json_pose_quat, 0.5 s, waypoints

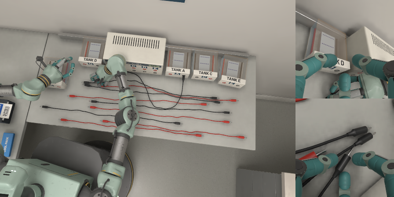R 578 71 20, -25 53 -81, 62 73 29, 25, tips 0 -19 146, 18 10 146, -18 10 146. L 582 181 191, 88 -26 -41, 32 -33 89, 26, tips 0 21 147, 18 -11 147, -18 -11 146. Base. Camera 256 -332 1242, 24 7 -97, 29 -96 0
{"right": {"position": [0.578, 0.071, 0.020], "rotation": [0.208, -0.290, -0.906, -0.228], "gripper": 0.025, "thumb": [0.000, -0.019, 0.146], "index": [0.018, 0.010, 0.146], "middle": [-0.018, 0.010, 0.146]}, "left": {"position": [0.582, 0.181, 0.191], "rotation": [0.397, 0.724, 0.422, 0.373], "gripper": 0.026, "thumb": [0.000, 0.021, 0.147], "index": [0.018, -0.011, 0.147], "middle": [-0.018, -0.011, 0.146]}, "base": [0.000, 0.000, 0.000]}

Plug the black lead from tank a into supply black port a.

{"right": {"position": [0.586, 0.055, 0.046], "rotation": [0.208, -0.291, -0.906, -0.228], "gripper": 0.026, "thumb": [0.000, -0.022, 0.147], "middle": [-0.018, 0.010, 0.147]}, "left": {"position": [0.583, 0.181, 0.190], "rotation": [0.396, 0.720, 0.424, 0.379], "index": [0.019, -0.011, 0.146], "middle": [-0.019, -0.011, 0.146]}}
